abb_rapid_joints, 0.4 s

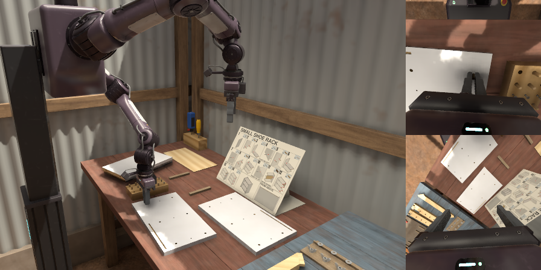R joints 129 53 -138 100 -71 19 -5, 485 -340 451, 0 0 -100, 70 71 0, 110. L joints 42 -1 -110 60 -48 -33 142, 274 -45 33, 0 0 -100, 10 100 0, 6. Torso joints 945. Base. Camera -189 -1127 711, 55 78 -31, 82 -57 1
T_ROB_R: MoveAbsJ [128.8,53.3,-138.1,100.0,-71.0,18.9,-4.8], vmax, fine, tool0;
T_ROB_R: g_MoveTo 110.0;
T_ROB_L: MoveAbsJ [41.7,-0.8,-110.4,60.3,-48.1,-32.6,142.0], vmax, fine, tool0;
T_ROB_L: g_MoveTo 6.1;
Set_torso [944.8];
Set_base [0.0,0.0,0.0];

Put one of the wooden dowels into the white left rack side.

T_ROB_R: MoveAbsJ [129.0,53.4,-138.0,100.3,-71.2,18.8,-4.7], vmax, fine, tool0;
T_ROB_L: MoveAbsJ [41.5,-0.8,-110.2,60.2,-48.1,-32.8,142.2], vmax, fine, tool0;
T_ROB_L: g_MoveTo 20.1;
Set_base [0.1,0.0,0.0];
